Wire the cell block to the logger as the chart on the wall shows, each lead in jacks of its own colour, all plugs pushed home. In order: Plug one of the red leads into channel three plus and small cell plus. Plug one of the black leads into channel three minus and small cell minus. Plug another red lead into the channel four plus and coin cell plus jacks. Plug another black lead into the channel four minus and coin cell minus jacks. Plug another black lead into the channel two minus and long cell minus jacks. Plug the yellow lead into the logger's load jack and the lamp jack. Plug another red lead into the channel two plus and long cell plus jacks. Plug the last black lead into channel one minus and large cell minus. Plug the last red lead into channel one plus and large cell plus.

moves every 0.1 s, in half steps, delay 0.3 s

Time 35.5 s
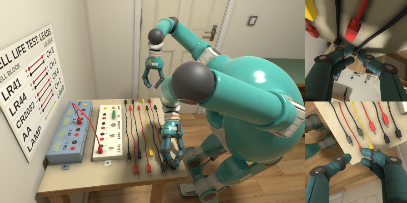C534 R508602440502599486404506527018t500482645i512517646m488516646e531542519 L529628345508565425587532537005t500511645i512488647m488490647e523542331

Lt500474485i500523489m500518489
Lt500474484i500526487m500519489
Li500527486m500515491
Lt500477486i500528486m500513492
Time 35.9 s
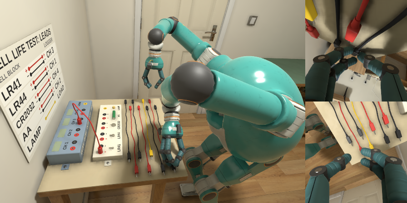C534 R508602440502599486404506527018t500482645i512517646m488516646e531542519 L529629345508565425587532537000t500509644i512487646m488497644e523542331

L498504501
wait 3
L498502501
L498490501
R499502498503500501500 L499478503503500501500
R503506493513500502500 L498470504511498503500t500480488i500527486m500511493
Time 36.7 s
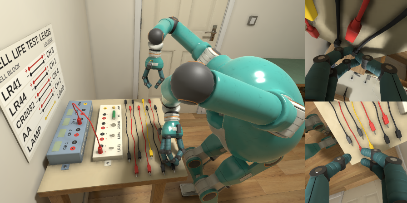C534 R508602440502599486404506527018t500482645i512517646m488516646e531542519 L529629345508565425587533537000t500506642i512487646m488502642e523542331

R508512486525498503500e461474451 L495468503522496506500t500485492i500523489m500507496
R512518477537498508500 L491474501531492509500t500491496i500518492m500503499
R514522473546498510500 L488482503540490513500t500494498i500516494m500501500
R513526471547500509500 L488488503546490515500t500493497
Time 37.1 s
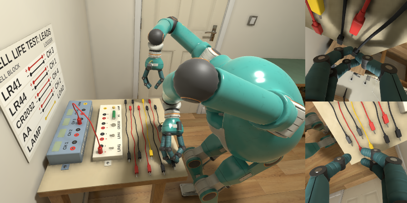C534 R508602440502599488404505527018t500482645i512517646m488516646e529541517 L529626345508567426587532538000t500506642i512487646m488502642e525539328

R513526471549500508500e442476364 L488488503547490516500i500515494e559490404
R516528472550498510500e453482355 L488488503546490515500t500490496i500516494m500503499e564498408
R516528472548498511500e465496351 L488488503546490515500e569510410
R516530472549498508500e475510352 L489490502546490515500e573518412
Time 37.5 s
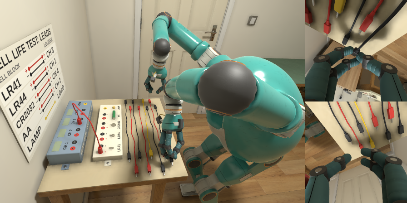C534 R510607436497598518404492525018t500482645i512517646m488516646e515534495 L526621346505585447581527551000t500508644i512488647m488501643e534534310

R514528473547498509500 L489490502547492516500e577524419
R512526477540498509500 L490490503546490515500
R510520482529500506500e505518411 L490492503540492513500
R507510491515500502500e509504448 L492494502527494510500
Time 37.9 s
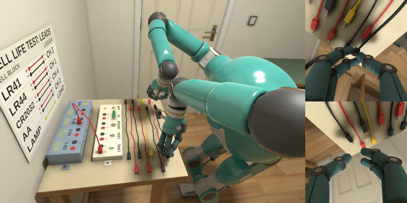C534 R514613430489582557405475517018t500482645i512517646m488516646e507533462 L523619348496599484573513566000t500508644i512488647m488501643e549536291

L497498502514498503500t500489495i500517492m500504498
hold
R498502501
hold
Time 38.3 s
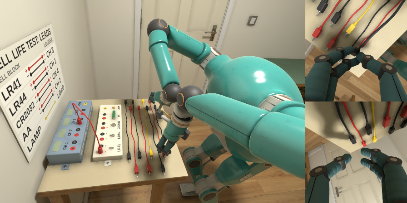C534 R516617426485565574406468510018t500482645i512517646m488516646e508537442 L521617349487598512569500573000t500508644i512488647m488501643e563541278

hold
R496516509500506500500
R492532519500512500500
R492540521500514500500
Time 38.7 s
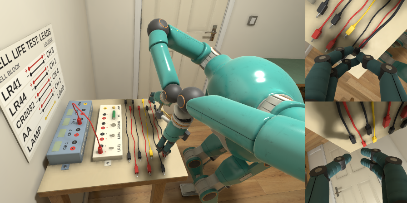C534 R516617427485566574406468510018t500482645i512517646m488516646e508537442 L521617350487598514569499573000t500508644i512488647m488501643e564541278

R492540519500514500500
R494534510
R499522503
R502512499
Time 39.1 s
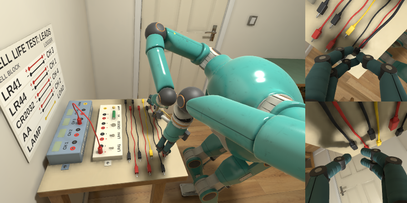C534 R515623430491566575407468517018t500482645i512517646m488516646e505541444 L521617350487598514569499573000t500508644i512488647m488501643e564541278

hold
hold
R497506499t500501501i500496500m500497500
Rt500502501m500496500
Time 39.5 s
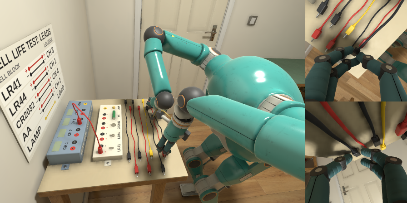C534 R515628431494565576407468520015t500484644i512517646m488516646e504545445 L521617350487598514569499573000t500508644i512488647m488501643e564541278

R497506499i500496500 L500500500
Rt500502501i500495500m500496500
Rt500502501m500496500
Rt500497501i500499500m500496500
Rm500496501
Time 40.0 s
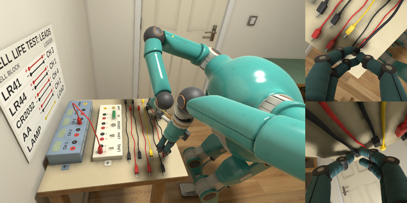C534 R514628431494565575407468520009t500488644i512514646m488513646e504545444 L521617350487598514569499573000t500508644i512488647m488501643e564541278

Rm500496501
Rm500495500
Rt500510497i500491497m500492496
Rt500521490i500482492m500484491
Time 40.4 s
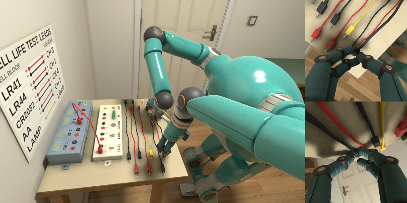C534 R514628431494565575408468520006t500488644i512512647m488509647e504545444 L521617350487598514569499573000t500508644i512488647m488501643e564541278

Rt500529483i500474487m500480487
Rt500525484i500473486 Lt500490496
Ri500471485m500485491
hold
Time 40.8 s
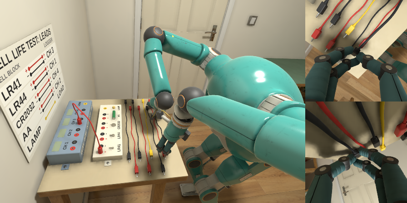C534 R514628431493565575408467520000t500492644i512512646m488500644e504545444 L521617350487598514569499573000t500508644i512488647m488501643e564541278

hold
hold
hold
R500502500
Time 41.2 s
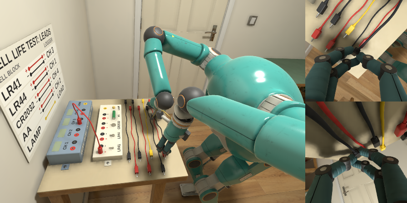C534 R514628431493565575408467520000t500494643i512513646m488497642e504545444 L521617350487598514569499573000t500509644i512488647m488501643e564541278

R499492498
R498478497497500499500 L498500501501498502500
R489464493490504503500t500521488i500472486m500488493 L491494505503490505500
R476460491480508505500t500516492i500476489m500492496e510458540 L484488508506480506500
R461460486467512508500t500510496i500481492m500497499 L477484512508472509500
R449462481461514512500t500507497i500483493m500499499 L469480514510466513500
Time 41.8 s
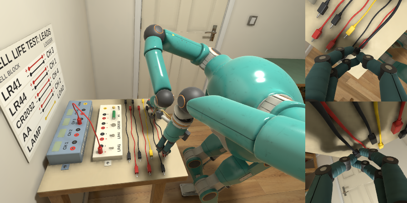C534 R514625430493567574408467521000t500494643i512513647m488497642e504543445 L521617350485598515567499574000t500509644i512488647m488501643e564541278

R444466480456516512500t500508496m500498499 L467478515513462513500
R442466481454516513500i500484493 L465478516513462513500
R443466483454516513500 L468478517511462514500
R445468482454514513500 L468478517511462514500e486486515
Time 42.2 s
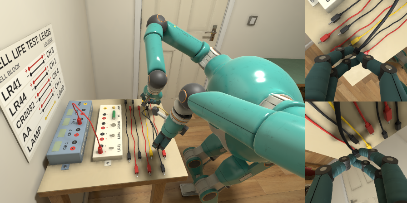C534 R506618427494581559412468535000t500492644i512512647m488498643e506535458 L516613352476596516552499585000t500509644i512488647m488501643e564541278

R445468482454514513500 L465480516513462513500e482486517
R447468481455516515500 L464484517513462513500e476490519
R446472479455516515500 L462492518511462514500e468492524
R440476478454516513500e515510552 L460498519511462514500
